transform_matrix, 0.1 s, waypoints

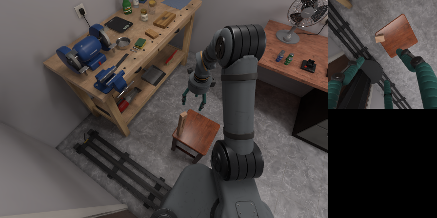R 469 322 1019, -1 -1 -100, 99 15 -1, 90. Base. Camera -4 205 1741, 42 28 -87, 55 -84 0
matrix: -0.153 0.988 -0.006 0.469 0.988 0.153 -0.007 0.322 -0.006 -0.007 -1.000 1.019; gripper: 0.090
base: 0.000 0.000 0.000

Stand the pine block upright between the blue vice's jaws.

matrix: 0.143 0.990 0.006 0.477 0.990 -0.143 0.002 0.348 0.003 0.006 -1.000 0.936; gripper: 0.083
